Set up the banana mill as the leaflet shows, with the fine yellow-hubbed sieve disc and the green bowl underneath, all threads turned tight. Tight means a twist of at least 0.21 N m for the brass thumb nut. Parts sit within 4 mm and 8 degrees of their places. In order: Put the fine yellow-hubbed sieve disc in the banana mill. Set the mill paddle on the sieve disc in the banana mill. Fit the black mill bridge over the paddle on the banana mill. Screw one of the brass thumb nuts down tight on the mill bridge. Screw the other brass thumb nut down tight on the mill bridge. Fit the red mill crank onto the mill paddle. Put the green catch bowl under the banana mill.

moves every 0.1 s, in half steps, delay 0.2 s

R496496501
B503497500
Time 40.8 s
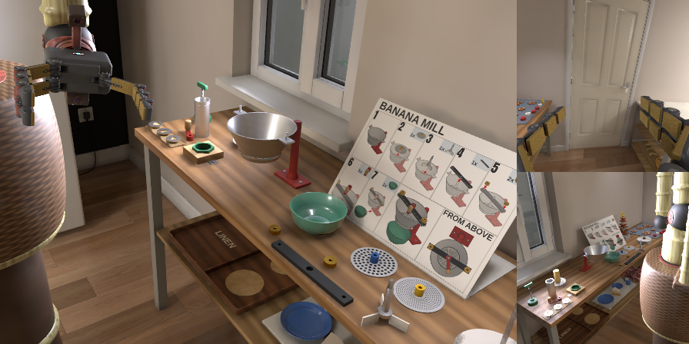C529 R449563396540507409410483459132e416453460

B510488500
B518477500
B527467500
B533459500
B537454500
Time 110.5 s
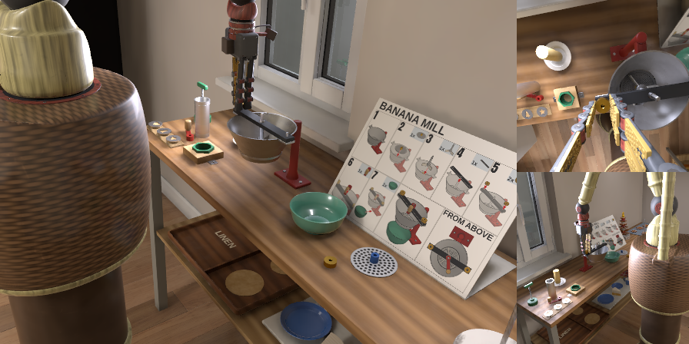C529 R493613551500600500543500410027e454453512

R501498496500614502500
R501498496500614500500
R501498494500614500500
R501498494500612500500
R500498492500612500500
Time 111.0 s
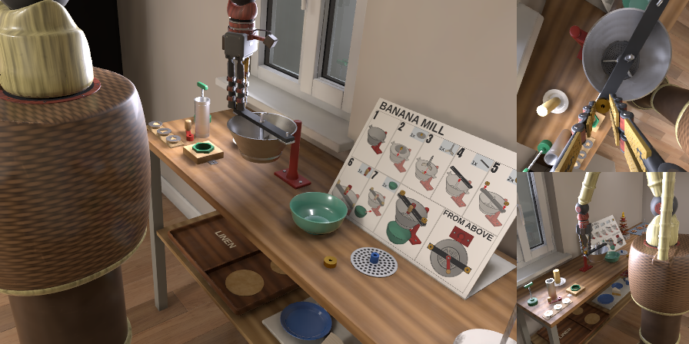C529 R493613551500600500449500414026e454453512

R500498492500614502500
R498496492502614502500
R498496492500614500500
R498496492498614500500
R498496492498612502500
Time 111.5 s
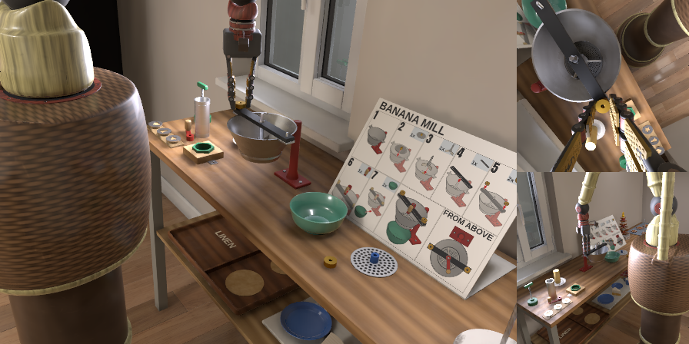C529 R493613551500600501400500499026e454453512

R496496491500612502500
R496496493500614502500
R496496493500614502500
R494496493501612504500
R494496493501612504500
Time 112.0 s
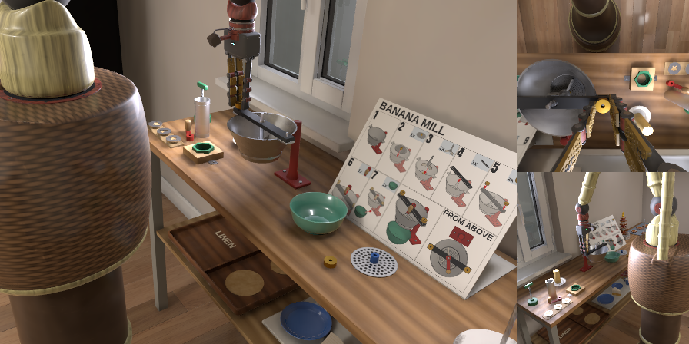C529 R494613551501600500448500585026e454453512

R494496493501614504500
R495496495500614502500
R495496495502614502500
R495496495502612502500
R495496497502612502500
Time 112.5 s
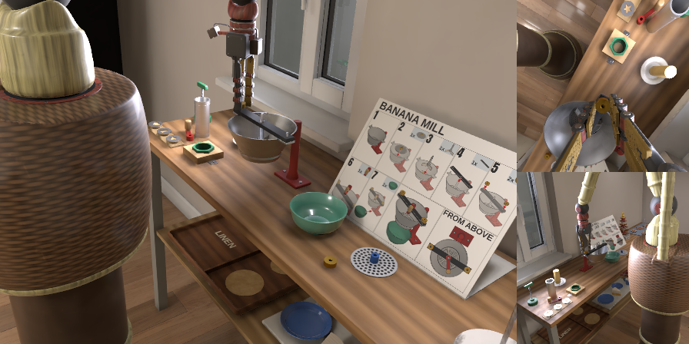C529 R494613551500600500537500593026e454453512

R495496497500614502500
R495496497500614502500
R497496496502612502500
R498496498502612502500
R498496498500606502500
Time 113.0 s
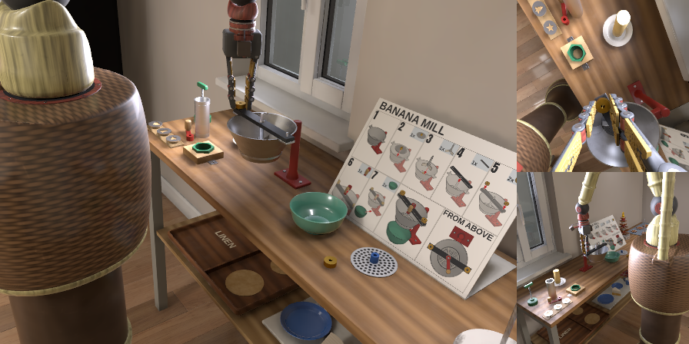C529 R493613551500600500600500507026e454453512

R498492498500568502500
R500488498
R500486498
R500484498
hold
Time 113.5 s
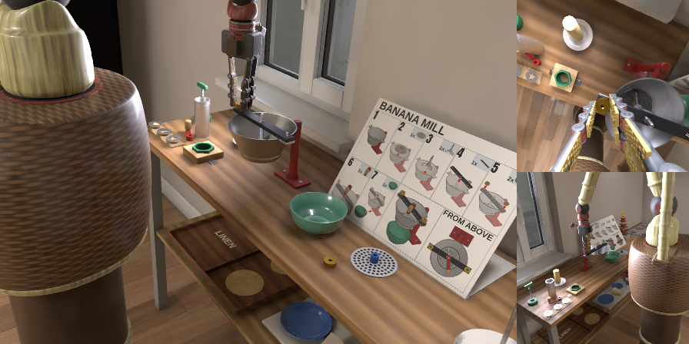C529 R493613551500600500586500448026e454453512

hold
R500484498500500500511
hold
hold
hold
hold
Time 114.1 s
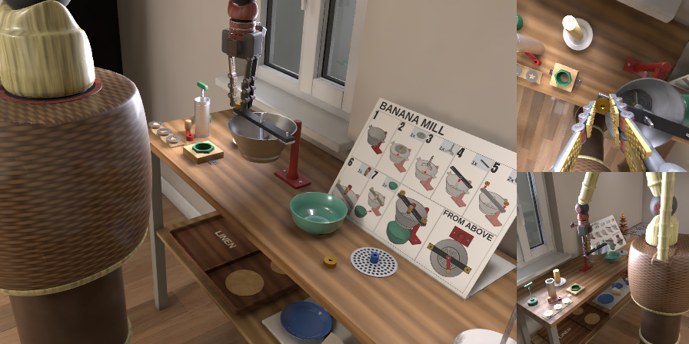C529 R493613551500600500586500448028e454453512

hold
R502500498500476500500
R499498496500432500500
R497498495500400500500
R497498496500390500500
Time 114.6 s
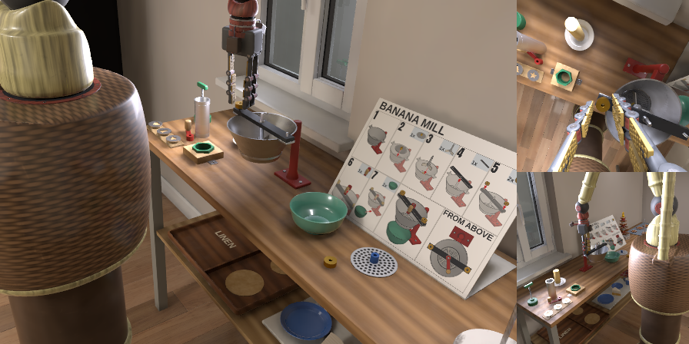C529 R493612551500600500586500450037e454453511

R499500496500388500500
R502500498500388498500
R502500498500388498500
R500498498500388500500
R499498496500388500500
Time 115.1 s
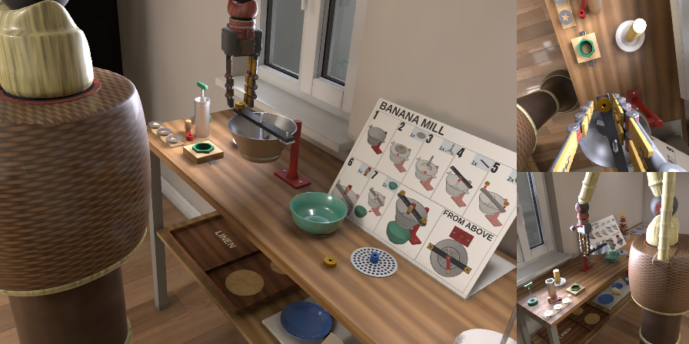C529 R493612551500600500588500548037e454453512

R499498496500388500500
R499498496500388500500
R500498498500388500500
R500498498500388500500
R499500496500388500500
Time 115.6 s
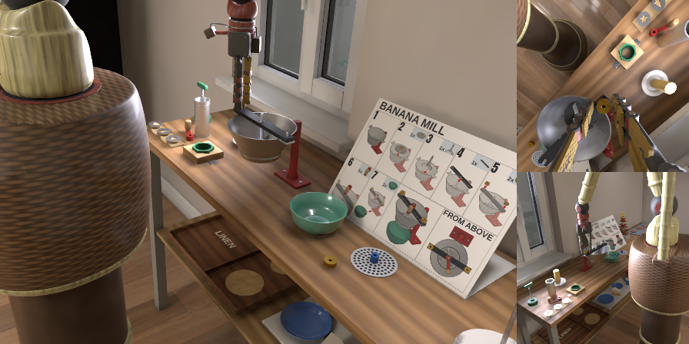C529 R493613551500600500504500600037e454453512

R499500496500388498500
R501498496500388498500
R500496498500388500500
R500498498500388500500
R500498498500388500500
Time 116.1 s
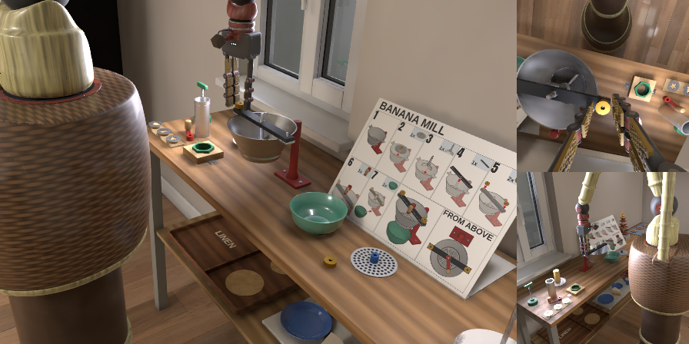C529 R493613551500600500417500555037e454453512

R501498496500388498500
R501496496500388498500
R499496496500388500500
R500496498500390500500
R500498498500390500500
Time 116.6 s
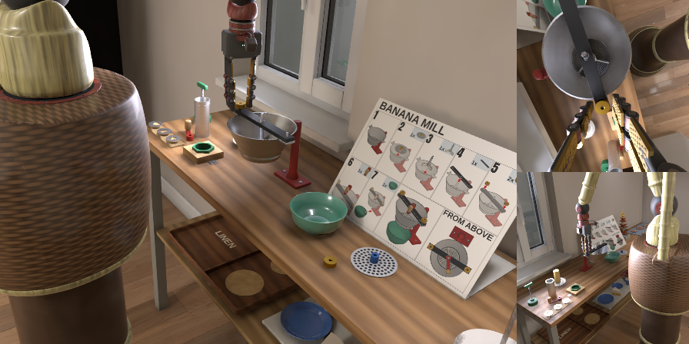C529 R493613550500600500410500457037e454454512

R500498498500388500500
R499496496500388500500
R499496496502388498463
R499496496502388498500
R499498496500412500500
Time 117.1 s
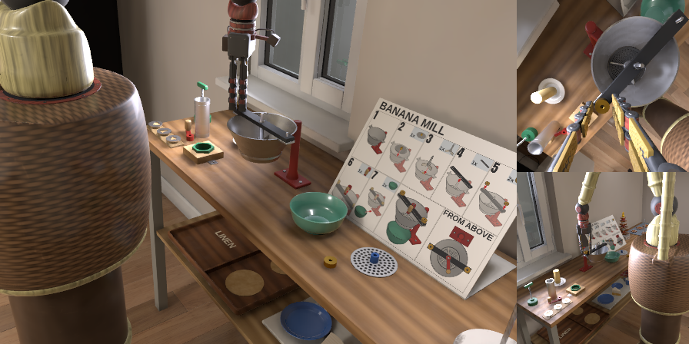C529 R493613551499600500490500401037e454454512

R500498498500456500500
R500496498500512500500
R499496496500568500500
R499494496500602500500
R501494496500612502500
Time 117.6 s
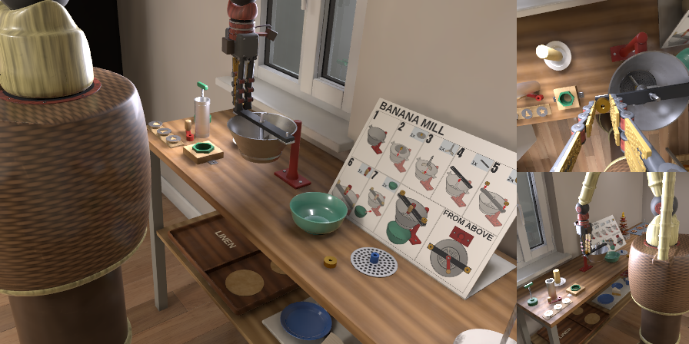C529 R493613551500600500543500410027e454454512

R501492496500612502500
R501492494500612500500
R501492494500612500500
R501490494500612500500
R498490492500612500500
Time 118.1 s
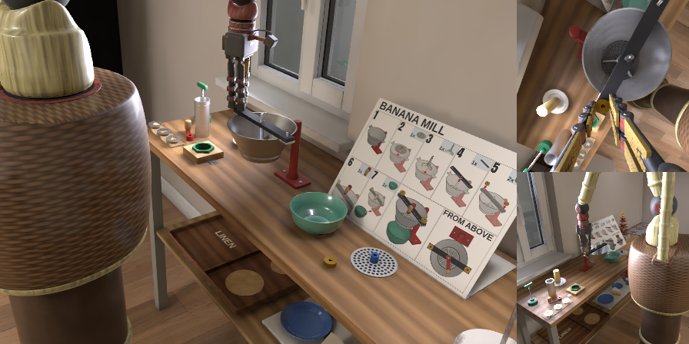C529 R493613551500600500449500414026e454454512

R498490492500612500500
R498490492500612502500
R498490492500614502500
R498490492500614502500
R496490493498612502500
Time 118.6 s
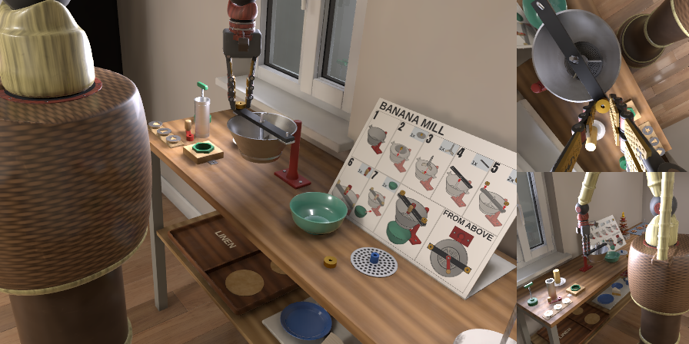C529 R493613551500600501400500499026e454453511

R496490493498612502500
R496490493500612502500
R496490493500612502500
R496490493500612502500
R494490493501612504500
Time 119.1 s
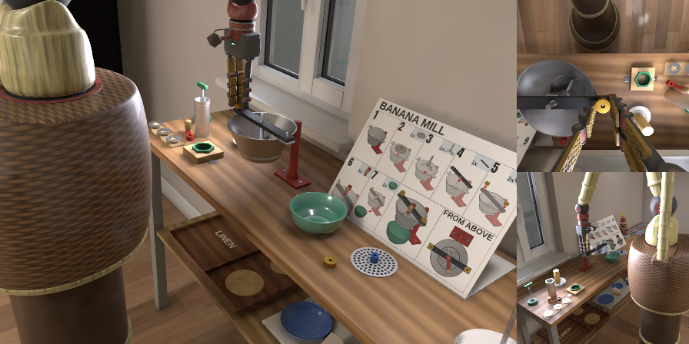C529 R493613551501600500439500579026e453453511

R497490495501614504500
R499492496500614502500
R499494494500614502500
R497494495500614502500
R499494494500616500500
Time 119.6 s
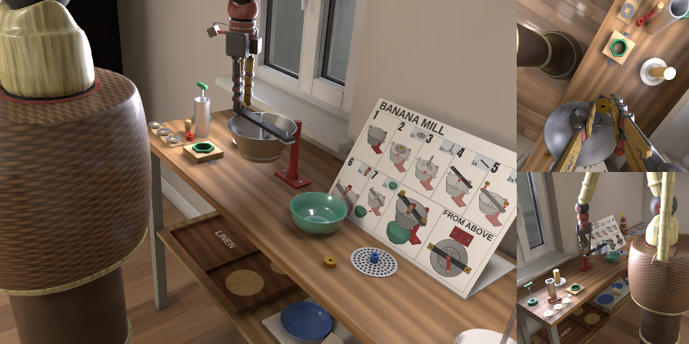C529 R493613551500600500545500589026e453453511

R499494494500614502500
R499496494500614502500
R499496496500616502500
R497496495498616500500
R499496496500590500500
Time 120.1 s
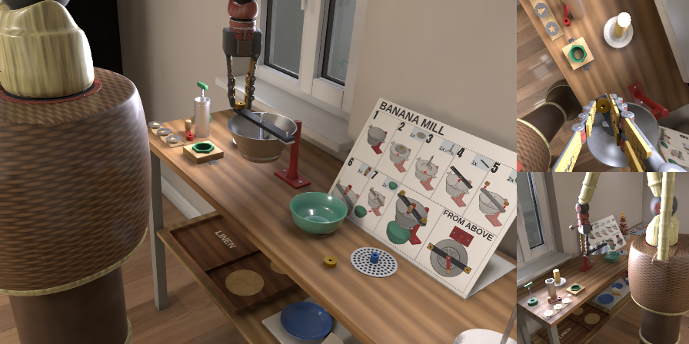C529 R493613551500600501600500508027e454453511

R499496494500544500500
R499496494500514502500
hold
hold
hold
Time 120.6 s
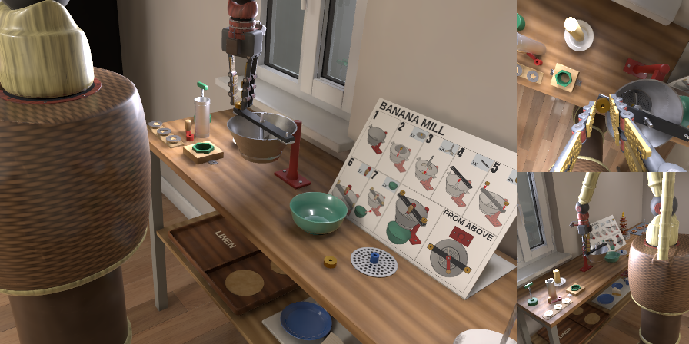C529 R493612551500600501586500449026e453453511

R497496495500500500518
hold
hold
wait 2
R499498494498500500500
hold
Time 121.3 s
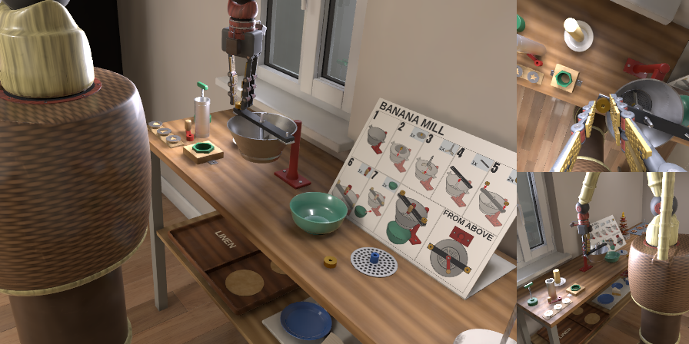C529 R493612551500600501586501448031e453453511

hold
R500486500
R500464498
R508450480500490500500
R523450451500474500500
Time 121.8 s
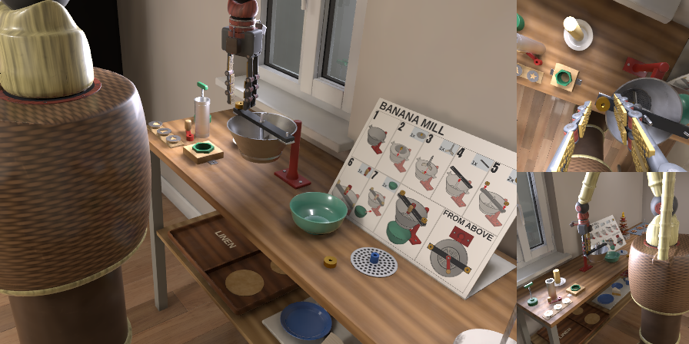C529 R493611551500600500586500448044e453453511

R535460423500462500500
R547468411500454500500
R550474404498450500500
R550476404498448500500
R550476406498448498500
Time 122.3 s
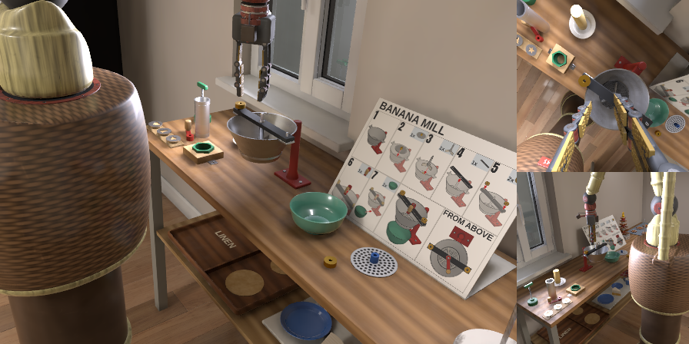C529 R501600535500600501597501476044e452446500

R548478405498448498500
R548480405498448498500
R548486403498446498500
R550496404498446498500
R548510405498446500500
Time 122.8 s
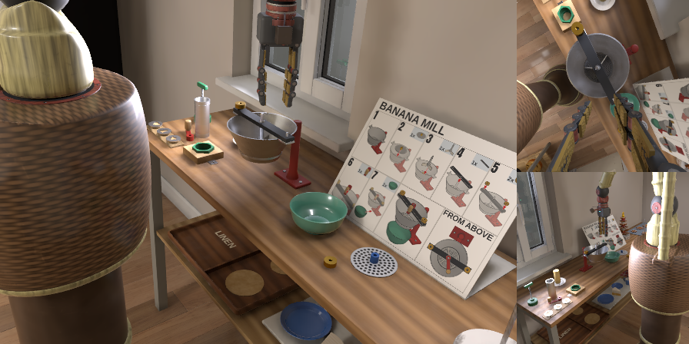C529 R515595510500600501597500523044e455443486

R547528411498446498500
R541548418498446498500
R536564427498446498500
R534576434498446498500
R532580436498446498500
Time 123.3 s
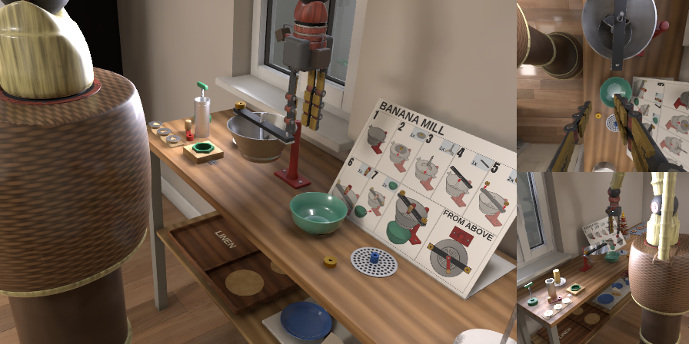C529 R528603487499600501574500567044e465447476

R530580437497448496500
R530578437497448496500
R530578439498448498500
R530580439498448498500
R530582439500448498500
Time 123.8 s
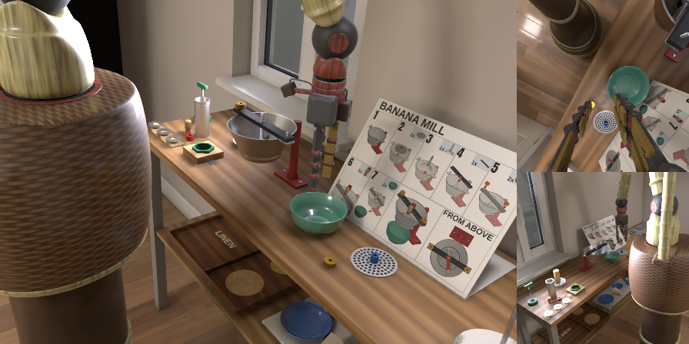C529 R537624470499600500534500594044e481462468

R529578443500452498500
R527572450499458496500
R516562466497470496500
R505548485498484498500
R500530498
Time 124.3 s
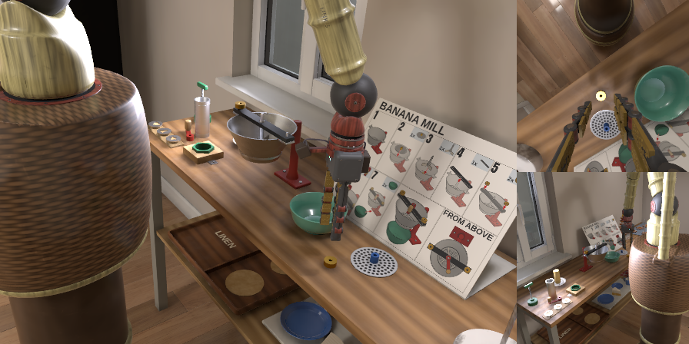C529 R545645455499600501493499600044e494481459

R498512502500500498500
hold
hold
hold
hold
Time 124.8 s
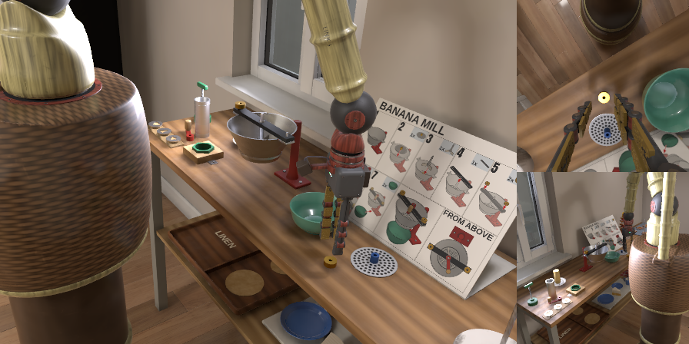C529 R546650454500600500489500599044e497487457

hold
R495496503
hold
hold
hold
R498514500
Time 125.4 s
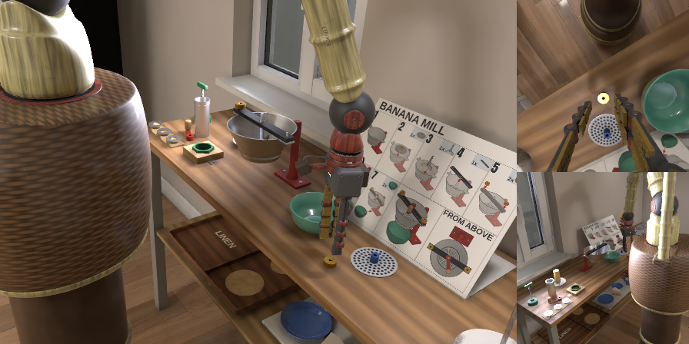C529 R545650455500600500489500599044e497487458

R498532502
R498544502
R500544502
R498538500
R496528501
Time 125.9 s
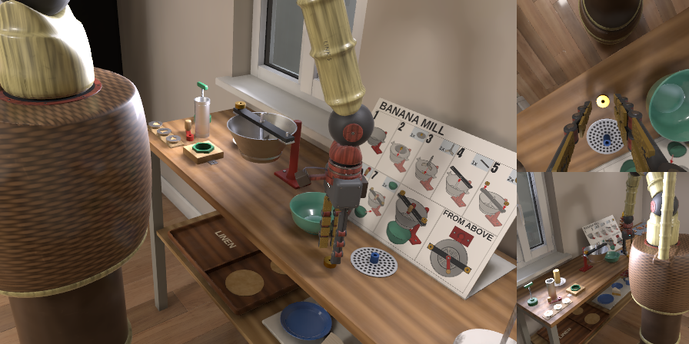C529 R546658455500600500489500599044e500492458

R498512500
hold
R498496498
hold
hold
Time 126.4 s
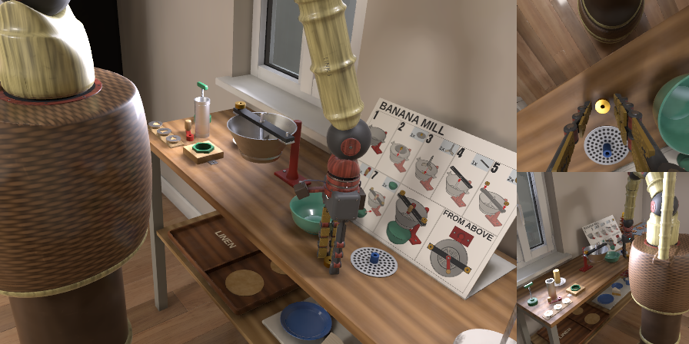C529 R546664455500600500489500599044e502498458

hold
R498496500500500500460
R496496501500500500460
R496496501500500500460
hold
R498496500
R498496500500500498460
R498496500500500498463
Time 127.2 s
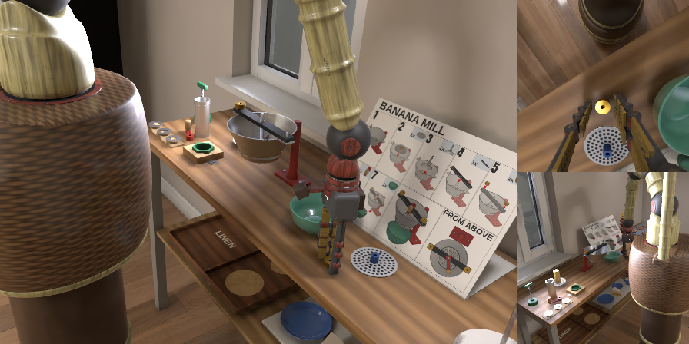C529 R545664455500600500489500599040e502498458

hold
hold
hold
R498484500
R496464501500498500500
